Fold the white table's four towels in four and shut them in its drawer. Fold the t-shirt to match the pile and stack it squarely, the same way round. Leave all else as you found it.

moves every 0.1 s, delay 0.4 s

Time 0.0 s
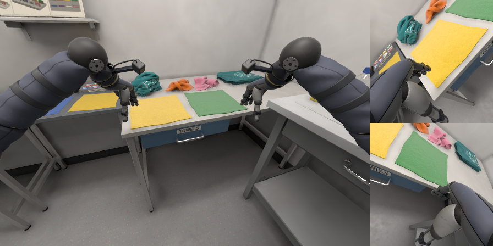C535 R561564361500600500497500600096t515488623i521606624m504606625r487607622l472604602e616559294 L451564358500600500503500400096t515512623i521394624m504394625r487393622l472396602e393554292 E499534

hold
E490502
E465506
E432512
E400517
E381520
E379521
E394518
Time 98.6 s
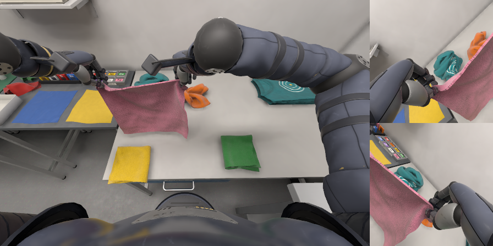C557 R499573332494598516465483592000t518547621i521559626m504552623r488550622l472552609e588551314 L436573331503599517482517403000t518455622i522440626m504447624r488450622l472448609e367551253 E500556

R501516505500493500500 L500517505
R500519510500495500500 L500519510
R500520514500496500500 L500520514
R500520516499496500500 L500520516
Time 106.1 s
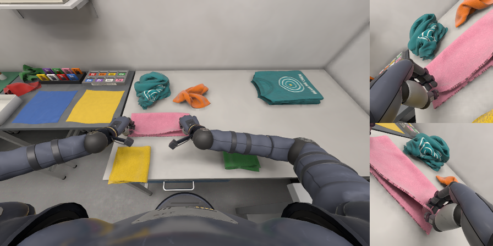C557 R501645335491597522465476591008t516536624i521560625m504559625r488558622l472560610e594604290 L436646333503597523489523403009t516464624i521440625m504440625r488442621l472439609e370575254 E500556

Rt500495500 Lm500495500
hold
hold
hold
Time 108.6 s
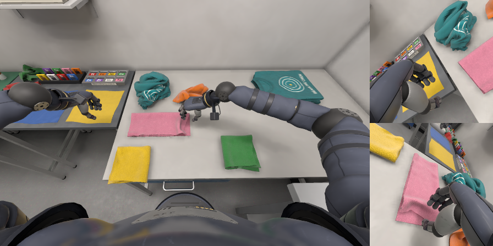C557 R507633343489599501403489521030t515526624i521570625m504571625r488571622l473573610e604580300 L407613335500600500500500400031t515475624i521429625m504429625r488428621l472426609e365555241 E500556

L497499500
R500500500501500500500
R500500500
hold
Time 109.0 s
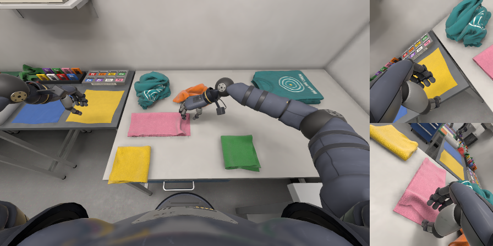C557 R507637347486599499401486499032t515524624i522570625m504570625r488571622l473573610e599584301 L395609337501600500502500400030t515476624i521430625m504430625r488429621l472427609e365553238 E500556

hold
hold
L501500500
hold
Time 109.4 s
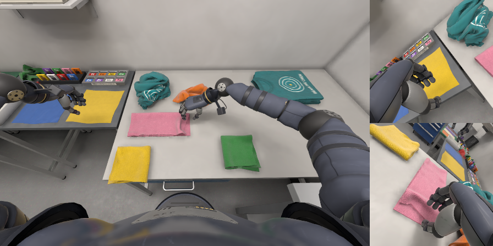C557 R507637347486599500401486498032t515524624i522570625m504570625r488571622l473573610e599584302 L394608337500600500502500400031t515476624i521430625m504430625r488429621l472427609e364553238 E500556

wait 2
R489500496500500503500e497501501
R477500491500500507500e493507501
R466501487500500511500e490515498
R460503484500500513500e486520497
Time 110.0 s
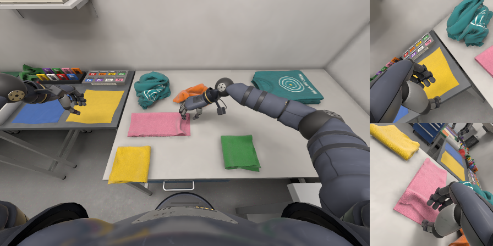C557 R507637347486599500401486498032t515524624i522570625m504570625r488571622l473573610e599584301 L394609337500600500502500400031t515476624i521430625m504430625r488429621l472427609e364553238 E500556

R459509482500500511500e482521498 L500500500
R463516483500500507500e480519499
R478519489
R493517495
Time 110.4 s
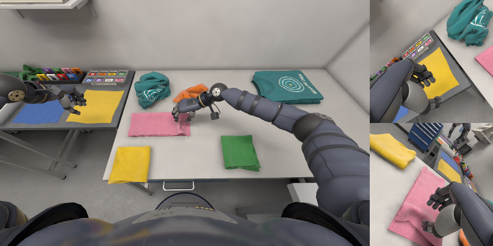C557 R496638343474597499403474498032t515524624i522570625m504570625r488571622l473573610e596587301 L394609337500600500502500400031t515476624i521430625m504430625r488429621l472427609e364553238 E500556

R501511498
hold
hold
hold
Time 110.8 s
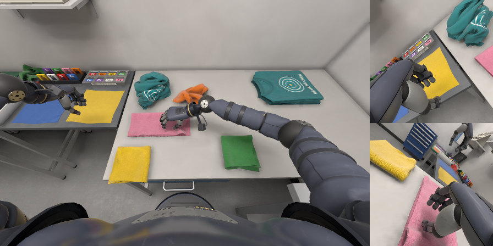C557 R483644337466594499406466498032t515524624i522570625m504570625r488571622l473573610e589595300 L394609337500600500502500400031t515476624i521430625m504430625r488429621l472427609e365553238 E500556

R503500500
R508500500
R512500500
R515500501
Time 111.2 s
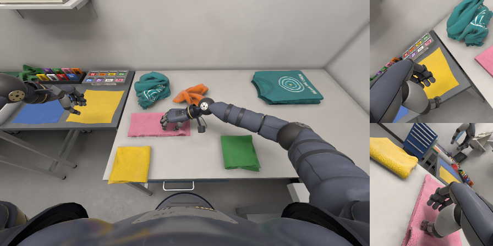C557 R483646336466594499406466498032t515524624i522570625m504570625r488571622l473573610e588597299 L394609337500600500502500400031t515476624i521430625m504430625r488429621l472427609e364553238 E500556

R516500501
R516500500
R516500501
R515500501
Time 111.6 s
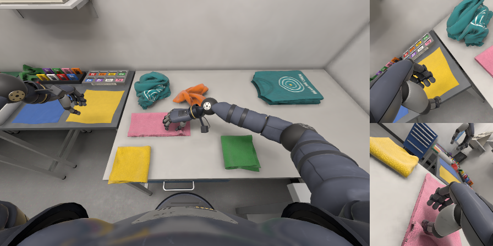C557 R487646337466594499406466498032t515524624i522570625m504570625r488571622l473573610e591597298 L394609337500600500502500400031t515476624i521430625m504430625r488429621l472427609e364553238 E500556

R516500501
R516500501
R517500501
R516500501e510496496
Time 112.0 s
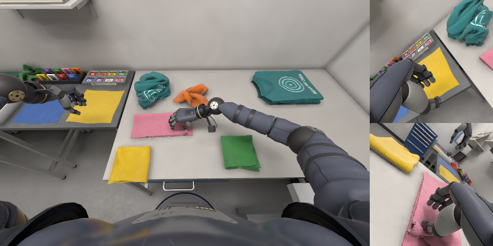C557 R494646337466594499406466498032t515524624i522570625m504570625r488571622l473573610e596597296 L394609337500600500502500400031t515476624i521430625m504430625r488429621l472427609e365553238 E500556

R515500502
R514499503
R512498504500500497500
R510496505500500495500
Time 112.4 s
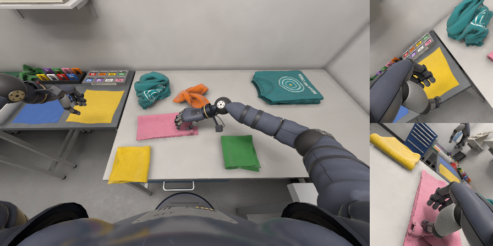C557 R501646338466594499406466498032t515524624i522570625m504570625r488571622l473573610e600596293 L394609337500600500502500400031t515476624i521430625m504430625r488429621l472427609e365553238 E500556

R509492507500500495500
R508491508500500495500
R505491507500500495500
R503494505
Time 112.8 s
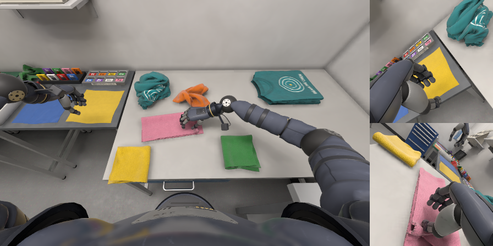C557 R507645339468595499405468498032t515524624i522570625m504570625r488571622l473573610e603594292 L394609337500600500502500400031t515476624i521430625m504430625r488429621l472427609e364553238 E500556

R501496503500500499500
R501499501
hold
hold
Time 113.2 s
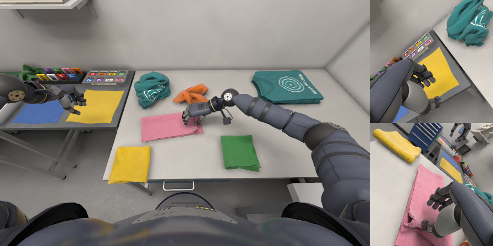C557 R510642342475597500403475498032t515524624i522570625m504570625r488571622l473573610e604590295 L394609337500600500502500400031t515476624i521430625m504430625r488429621l472427609e364553238 E500556

R507495507500496498500t500498500i499501500m500502500r500501500l500501500
R514492514500492496500
R518501517500491496500t500499500m500501500
R518514515500492498500
R513523509500494499500
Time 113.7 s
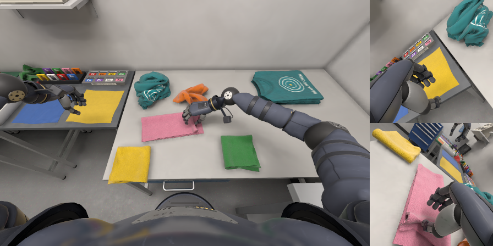C557 R510641343476597500403476498032t515524624i522570625m504570625r488571622l473573610e604589295 L394609337500600500502500400031t515476624i521430625m504430625r488429621l472427609e364553238 E500556

R505526503500497499500e490507502
R501517500
R500506500
hold
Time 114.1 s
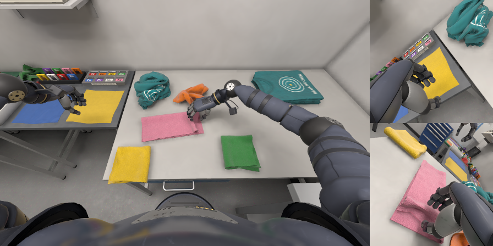C557 R518643349480598497403480486034t515522624i521571625m504572625r488572622l473574610e600588298 L394609337500600500502500400031t515476624i521430625m504430625r488429621l472427609e365553238 E500556

Ri501500500m500501500
Rt500502500i501497500m500498500r500497500l500497500
Rt501511498i500495499r500494500l500494500
Rt502522494i499489497m500494498
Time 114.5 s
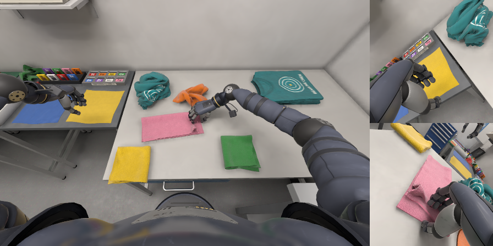C557 R519649350481598497403481483034t515522624i521571625m504571625r488572622l473574610e597590299 L394609337500600500502500400031t515476624i521430625m504430625r488429621l472427609e364553238 E500556

Rt503529490i499484496m500492498r500496500l500496500
Rt502525490i499485496m500491498r500497500l500497500
Rt502517493i500487496m500493498r500496500l500496500
Rt502516492i500486495m500493498r500496500l500496500
Rt502515493m500493498r500496500l500496500
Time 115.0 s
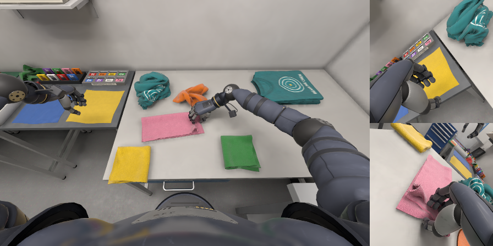C557 R519650350481598497403481483021t516532622i521567624m504569625r488567622l473569610e597590299 L394609337500600500502500400031t515476624i521430625m504430625r488429621l472427609e365553238 E500556

Rt502519490i499482494m501492498r500497500l500496500
Rt503522488i499480493m501492498r500497500
Rt503523487i499479492m501491497r500497500l500497500
Rt503525486i499478492m500491497r500497500l500497500
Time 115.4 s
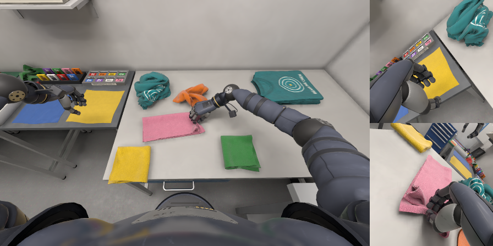C557 R519650350481598497403481483001t517546619i521562624m504562623r488563622l473565610e597590299 L394609337500600500502500400031t515476624i521430625m504430625r488429621l472427609e364553238 E500556

R500501500t503526485i499477491m500491497
Rm500490496r500498500l500498500
Rt503527484i497476490m500489496r500497500l500497500
Rt501526484r500497500
